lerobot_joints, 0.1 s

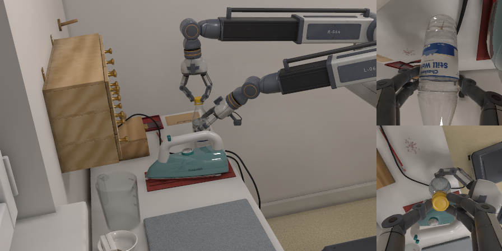R joints 1 99 246 0 -98 -164, 711 -180 222, 1 1 -100, -96 29 0, 21, tips 0 -19 145, 12 20 146, -12 18 146. L joints -28 79 139 0 -25 -90, 709 -179 113, 71 -38 -60, 47 88 0, 55, tips 0 36 145, 12 -37 146, -12 -34 147. Torso joints 659. Camera 988 1544 867, -12 -91 -39, -98 18 -11
{"right_j1.pos": 0.9, "right_j2.pos": 98.6, "right_j3.pos": 245.6, "right_j4.pos": 0.3, "right_j5.pos": -98.2, "right_j6.pos": -163.7, "right_grip.pos": 17, "right_thumb_x.pos": 0.0, "right_thumb_y.pos": -19.4, "right_thumb_z.pos": 144.5, "right_index_x.pos": 11.5, "right_index_y.pos": 19.9, "right_index_z.pos": 145.7, "right_middle_x.pos": -11.5, "right_middle_y.pos": 17.8, "right_middle_z.pos": 145.8, "left_j1.pos": -27.9, "left_j2.pos": 78.8, "left_j3.pos": 139.1, "left_j4.pos": 0.2, "left_j5.pos": -25.3, "left_j6.pos": -90.2, "left_grip.pos": 43, "left_thumb_x.pos": 0.0, "left_thumb_y.pos": 36.1, "left_thumb_z.pos": 144.7, "left_index_x.pos": 11.5, "left_index_y.pos": -37.1, "left_index_z.pos": 146.2, "left_middle_x.pos": -11.5, "left_middle_y.pos": -34.3, "left_middle_z.pos": 146.7, "t1.pos": 658.6}

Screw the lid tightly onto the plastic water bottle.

{"right_j1.pos": 1.0, "right_j2.pos": 98.6, "right_j3.pos": 245.5, "right_j4.pos": 0.4, "right_j5.pos": -98.3, "right_j6.pos": -163.8, "right_grip.pos": 5, "right_thumb_x.pos": 0.0, "right_thumb_y.pos": 6.8, "right_thumb_z.pos": 131.2, "right_index_x.pos": 11.5, "right_index_y.pos": -3.6, "right_index_z.pos": 135.8, "right_middle_x.pos": -11.5, "right_middle_y.pos": -2.4, "right_middle_z.pos": 137.5, "left_j1.pos": -27.9, "left_j2.pos": 78.8, "left_j3.pos": 138.6, "left_j4.pos": 0.3, "left_j5.pos": -25.3, "left_j6.pos": -90.4, "left_grip.pos": 32, "left_thumb_x.pos": 0.0, "left_thumb_y.pos": 5.5, "left_thumb_z.pos": 135.3, "left_index_x.pos": 11.5, "left_index_y.pos": -11.0, "left_index_z.pos": 140.2, "left_middle_x.pos": -11.5, "left_middle_y.pos": -9.3, "left_middle_z.pos": 139.7, "t1.pos": 658.5}
